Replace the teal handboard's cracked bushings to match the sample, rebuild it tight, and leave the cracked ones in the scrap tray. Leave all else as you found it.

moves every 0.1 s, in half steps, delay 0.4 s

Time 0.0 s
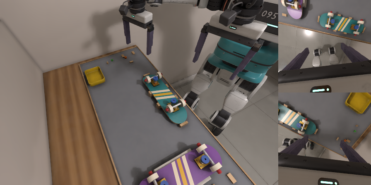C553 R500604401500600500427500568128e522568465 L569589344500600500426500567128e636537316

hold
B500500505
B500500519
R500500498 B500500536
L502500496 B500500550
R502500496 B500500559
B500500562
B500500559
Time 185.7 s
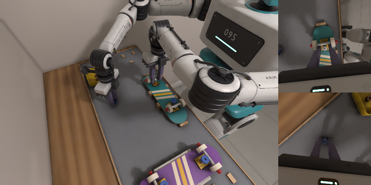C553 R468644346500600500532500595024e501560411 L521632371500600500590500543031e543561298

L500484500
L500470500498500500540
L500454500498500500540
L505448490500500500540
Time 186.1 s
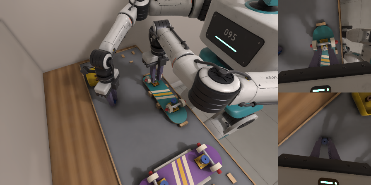C553 R468644346500600500532500595024e501560411 L521631371500600500590500543024e543561298

L514454471500500500540
R500494500 L524460448500500500523e512476447
R500484500 L535462430e519474427
R502470500500492500500 L542466417
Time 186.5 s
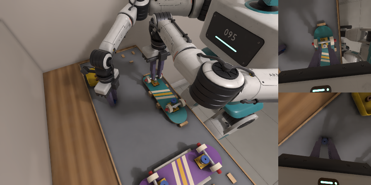C553 R468644346500600500532500595024e501560411 L522622370500600500590500543047e543557298

R502458500500480500500 L544468413
R508452505500464500500 L542472411
R521450510502446498500 L544476411
R541448519502436498500 L545480409
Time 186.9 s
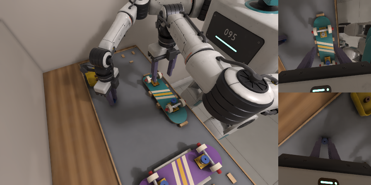C553 R469641346500600500530500595024e501558412 L529614355499600500590501543070e547552282

R564448531500434498500e506462555 L545482409e560494416
R580452536500436500500 L542486415
R587458540502436498500 L537494424
R589464542502434498500 L528502444
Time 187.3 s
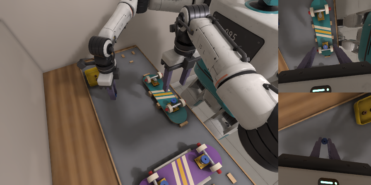C553 R473630348500600500492500600024e502553417 L538608336499600501590501543070e557551263

R591468543502434498500 L517508465
R593474543502434498500 L509510485
R593478545502434496500e513490545 L504506494
R587484542502436496500e513490539
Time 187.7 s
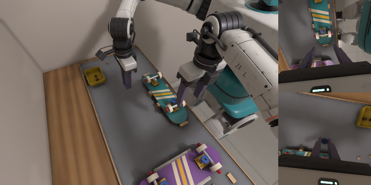C553 R492620357499600499445500583024e504546431 L547606319499600501590501543070e570552249

R580492536502436498500e510496531
R560500526502442498500e505504520
R537508517500456498500e501508512
R519510509500472498500
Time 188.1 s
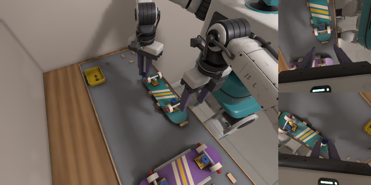C553 R512615366499600499411499546024e507544442 L548608317500600500590500543070e572553247

hold
hold
hold
R500508500
